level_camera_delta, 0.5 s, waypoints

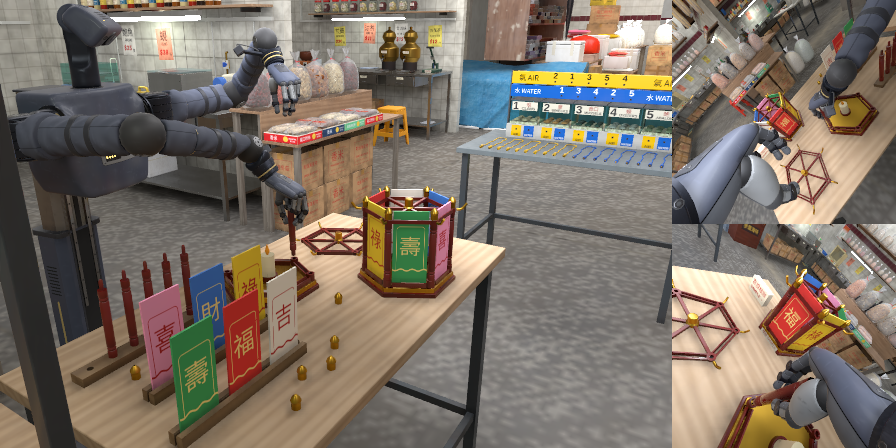R -121 496 1407, 0 100 0, 99 0 -13, 11, tips 14 29 124, 24 54 125, 6 55 125, -10 43 57, -22 41 52. L -162 240 1657, 0 100 0, -62 0 79, 40, tips 15 -19 125, 24 -75 126, 6 -74 125, -10 -40 66, -22 -39 59. Base. Camera 652, 0 34 94, 100 1 0

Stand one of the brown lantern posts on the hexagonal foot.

R504507501499500502489t499508498i500498499m499494498r500500500l500500500 L500500500t500500500i500500500m500500500r500500499l500500500 B500500500
